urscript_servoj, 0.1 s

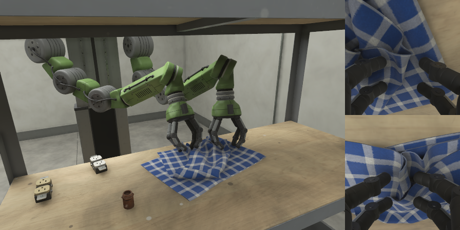R joints -48 39 15 61 122 116 92, 568 223 979, 47 2 -88, -5 100 0, 27, tips 18 -22 147, 18 22 146, -18 22 146, -18 -22 146. L joints 20 14 50 54 59 -136 -71, 605 356 975, 23 -6 -97, 26 97 0, 39, tips 19 28 146, 18 -28 146, -18 -28 147, -18 28 147. Torso joints 722. Camera 1174 -61 1298, -89 34 -30, 37 93 -4
servoj([-0.8435, 0.6724, 0.2680, 1.0674, 2.1261, 2.0191, 1.6064]) # right
rq_move(199) # right
set_thumb([0.018, -0.022, 0.147]) # right
set_index([0.018, 0.022, 0.146]) # right
set_middle([-0.018, 0.022, 0.146]) # right
set_ring([-0.018, -0.022, 0.146]) # right
servoj([0.3546, 0.2479, 0.8805, 0.9452, 1.0330, -2.3737, -1.2374]) # left
rq_move(176) # left
set_thumb([0.019, 0.028, 0.146]) # left
set_index([0.018, -0.028, 0.146]) # left
set_middle([-0.018, -0.028, 0.147]) # left
set_ring([-0.018, 0.028, 0.147]) # left
set_torso([0.722])

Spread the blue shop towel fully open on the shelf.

rq_move(217) # right
set_thumb([0.018, -0.017, 0.147]) # right
set_index([0.018, 0.018, 0.146]) # right
set_middle([-0.018, 0.018, 0.146]) # right
set_ring([-0.018, -0.017, 0.146]) # right
rq_move(195) # left
set_thumb([0.019, 0.023, 0.146]) # left
set_index([0.018, -0.023, 0.146]) # left
set_middle([-0.018, -0.023, 0.147]) # left
set_ring([-0.018, 0.023, 0.147]) # left
